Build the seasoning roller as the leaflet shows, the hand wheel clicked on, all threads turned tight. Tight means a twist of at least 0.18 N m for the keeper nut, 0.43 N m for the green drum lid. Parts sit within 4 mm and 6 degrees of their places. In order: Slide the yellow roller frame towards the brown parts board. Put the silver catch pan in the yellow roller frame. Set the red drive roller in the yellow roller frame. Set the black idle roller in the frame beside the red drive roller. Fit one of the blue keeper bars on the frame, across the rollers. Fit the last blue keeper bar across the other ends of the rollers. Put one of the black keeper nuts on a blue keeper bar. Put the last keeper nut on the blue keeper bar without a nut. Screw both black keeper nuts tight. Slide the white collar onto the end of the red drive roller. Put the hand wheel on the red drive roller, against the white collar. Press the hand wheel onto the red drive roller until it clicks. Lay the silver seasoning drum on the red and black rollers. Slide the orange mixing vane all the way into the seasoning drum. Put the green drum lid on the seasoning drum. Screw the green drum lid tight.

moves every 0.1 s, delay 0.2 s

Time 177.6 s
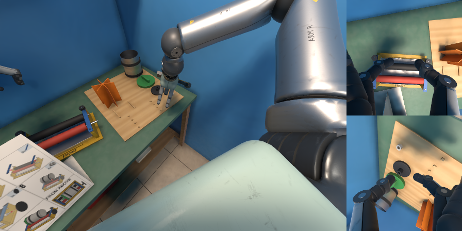C554 R497610382490585552481550415034t500473645i523603629m500525647r477598633e570516343 L361573337473588538582501558039t500529645i523399631m500473646r477397629e381504236 E473554

R503513518503471466500
R504514517501472465500
R505516518500472464500e453505498
R504519517498471465500r500504496e457513499
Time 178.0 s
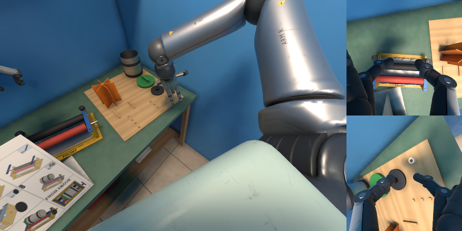C554 R499616391508581558544549425034t500473645i523603629m500525647r477598633e554517345 L361573337473589538582501558039t500529645i523399631m500473646r477397629e381504235 E473554

R503520514497473467500e469524503
R503522509498477473500e475524503
R503520506499484482500
R502512502499492491500r500504496
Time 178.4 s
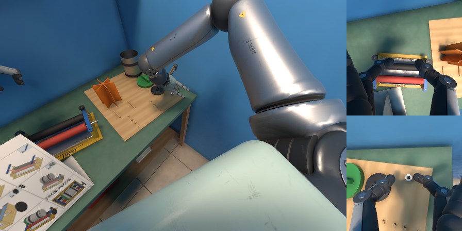C554 R501624399524574563588511454034t500473645i523603629m500525647r477598633e538522345 L361572337473589538582501558039t500529645i523399631m500473646r477397629e381504235 E473554

hold
R501499499
hold
Rr500504496
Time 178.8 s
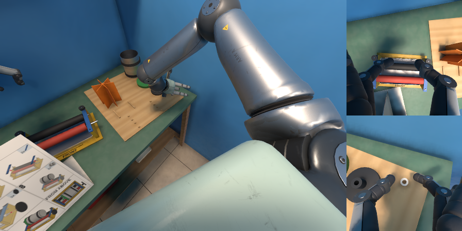C554 R501630400527570566594495468034t500473645i523603629m500525647r477598634e532526345 L361573337473589538582501558039t500529645i523399631m500473646r477397629e381504235 E473554

hold
R501500500 L502499500
R501500501 L502499501
Rr500504497
hold
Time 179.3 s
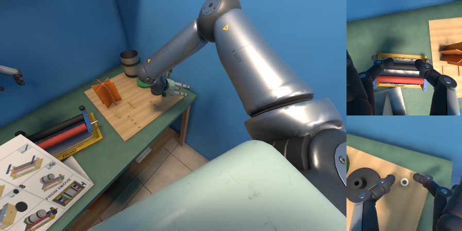C554 R501630401526570566594495467034t500473645i523603629m500525647r477597634e532526345 L361573338473589538582501558039t500529645i523399631m500473646r477397629e381504235 E473554

hold
R501512498501499500500r500504496e503517505 L501499499
R502523497e503527507
R503527498r500504497
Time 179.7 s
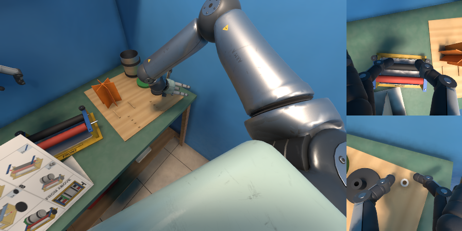C554 R501630401526570566594495468034t500473645i523603629m500525647r477600632e532527345 L361573338473589538582501558039t500529645i523399631m500473646r477397629e381504236 E473554

R501522499500500501500r500503498e498520503
R501513499r500504497e502515503
Rr500501499e500506501
hold
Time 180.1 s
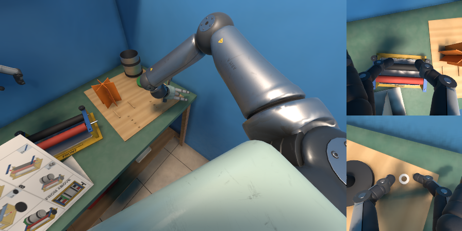C554 R501641401526570567595496468033t500474645i523603629m500525647r477602630e533536347 L361573338473589538582501558039t500529645i523399631m500473646r477397629e381504236 E473554

Rt500499500
Rt500501500m500498500
Rt500504500m500495500
Rm500495500
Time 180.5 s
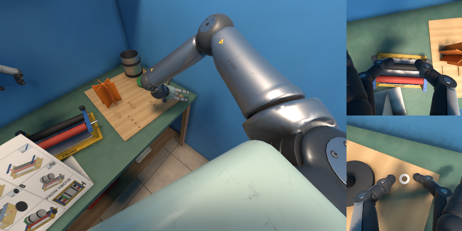C554 R501641401525570567595497468033t500474645i523603629m500525647r477602629e533537348 L361573338473589538582501558039t500529645i523399631m500473646r477397629e381504236 E473554

Rt500504500m500495500
Rt500504500m500495500
R503503498t500505500m500495500
Rm500495500
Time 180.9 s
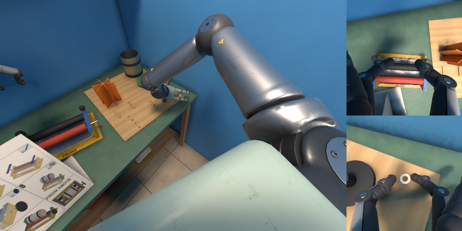C554 R501641401525570567595497468026t500476645i523603629m500519647r477602629e533537348 L361573338473589538582501558039t500529645i523399631m500473646r477397629e381504236 E473554

Rt500505500m500495500
Rt500506500m500495500
Rm500495500
Rt500507500m500494500
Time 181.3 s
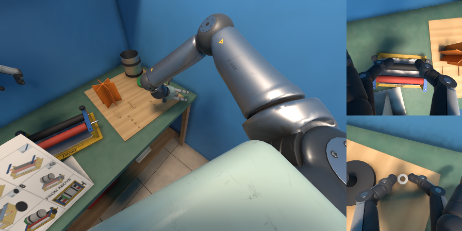C554 R501641401525570567595497468019t500477645i523603629m500514647r477602629e533537348 L361573338473589538582501558039t500529645i523399631m500473646r477397629e381504236 E473554

Rt500504498m500496498
Rt500511496i500496504m500487494r500497502
Rt500516493i500494505m500479489r500494505
Rt500519493i500494505m500478488r500494505
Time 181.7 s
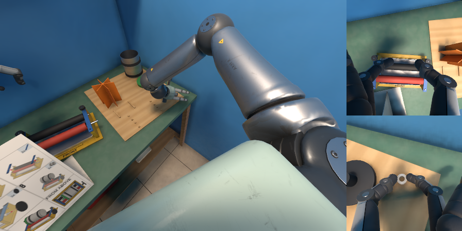C554 R501640401525570567595497468015t500478646i523603629m500511647r477602629e533537348 L361573338473589538582501558039t500529645i523399631m500473646r477397629e381504236 E473554

Rt500518493i500494505r500494505
Ri500494505r500494505
Ri500494505m500478489r500493505
Ri500494504r500493504
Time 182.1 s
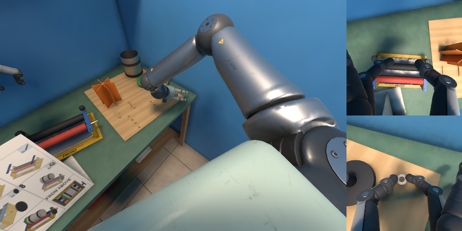C554 R501641401525570567595497468013t500479645i523597634m500510646r477596635e533537348 L361573338473589538582501558039t500529645i523399631m500473646r477397629e381504236 E473554

R503500499
R503486499i500497502r500494503
R501469498499500501500t500517494i500496503r500493504
R493453493497500506500t500512496i500495503m500484493r500493504
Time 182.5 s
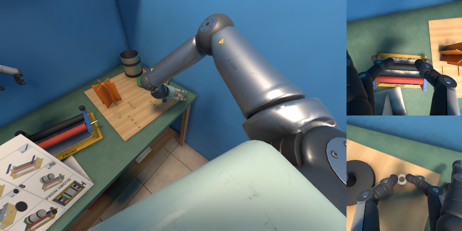C554 R501640401525570567595496468013t500480645i523589640m500510646r477587640e533537347 L361573338473589538582501558039t500529645i523399631m500473646r477397629e381504236 E473554

R484446487493502512500t500508498i500498501m500490496r500493503
R472452480487503519500i500501499m500488495
R462466475483504523500t500510496i500499500m500485493r500497501
R455475471481505524500t500512496m500483492
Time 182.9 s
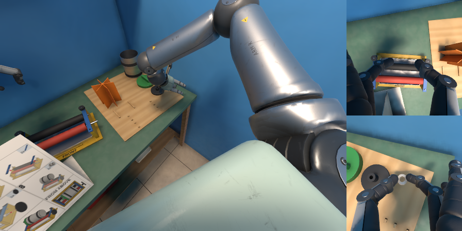C554 R496621397517577561594506467013t500480645i523585642m500511647r477579644e542524346 L361572338473589538582501558039t500529645i523399631m500473646r477397629e381504236 E473554

R453483468480506523500t500514495i500497502m500481491
R450488466478507522500t500515494i500496502m500479489e503506502
R449493465477506520500t500516494m500476488 L501499499
R448497465477506519500i500499500 L501499499501500500500
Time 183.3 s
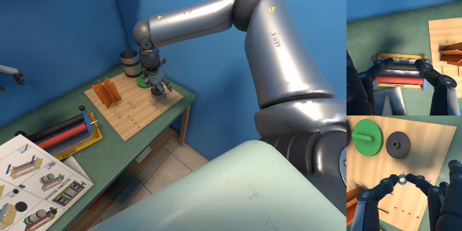C554 R476611383491593536585526454013t500480645i523584643m500511647r477578645e551520346 L361573338473589537582501558039t500529645i523399631m500473646r477397629e381504236 E473554

R449501466477506518500i500499500
R448506465475506517500i500498501
R449509465475506516500
R450514465475506514500i500497501
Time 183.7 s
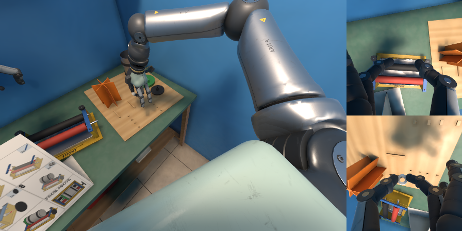C554 R453610368467594505572529437013t500480645i523581644m500510647r477578645e549527348 L361572338473588538582500558039t500529645i523399631m500473646r477397629e381504236 E473554

R450519466474505513500
R452525468474504512500e473545498
R456530470475504511500e472545496
R468530477482503508500e476541494
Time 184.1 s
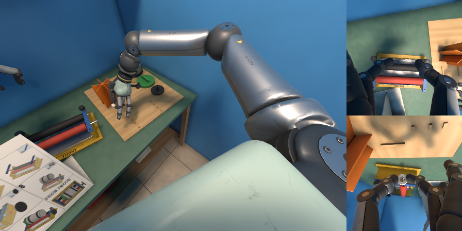C554 R430617352448582474562514423013t500480645i523578645m500510647r477578645e541542350 L361572338473588538582500558039t500529645i523399631m500473646r477397629e381504236 E473554

R479527484489502504500
R490516491495501502500t500513495m500480490
Rt500512496m500482491
R502500499t500507498i500499500m500489495r500499501 L502498499
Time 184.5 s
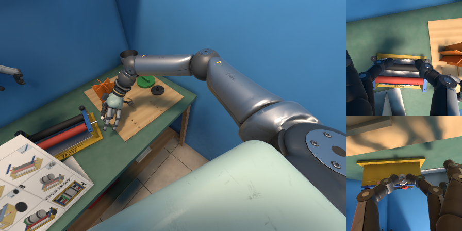C554 R417629343441569458559501419013t500480645i523577645m500510647r477578645e532559347 L361573338473588538582500558039t500529645i523399631m500473646r477397629e381504235 E473554

hold
hold
Ri500501500
R498499498
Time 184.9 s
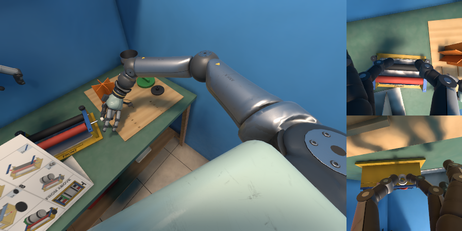C554 R417629343440568458559501419014t500480645i523576645m500511647r477577646e531560347 L361573338473588538582500558039t500529645i523399631m500473646r477397629e381504235 E473554

R492499495501501498500
R489499493502502498500
R491499493501501499500
R495499496
hold
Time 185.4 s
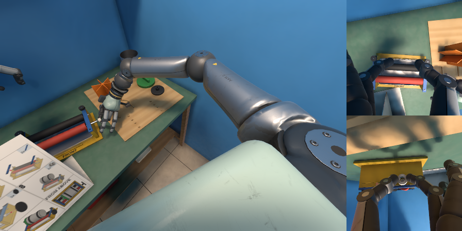C554 R414629342441570459557501418014t500480645i523578645m500511647r477577646e528560346 L361573338473588538582500558039t500529645i523399631m500473646r477397629e381504235 E473554

R501499499
hold
hold
R498499497
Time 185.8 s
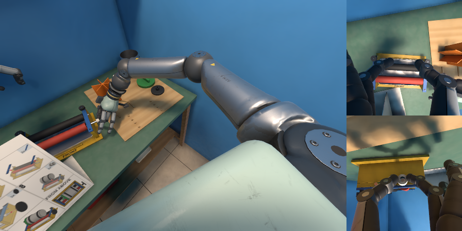C554 R412629341441570459557501418014t500480645i523578645m500511647r477577646e526560345 L361573338473588538582500558039t500529645i523399631m500473646r477397629e381504235 E473554

R496499495
R497499496
hold
Rt500509497m500486494r500501499
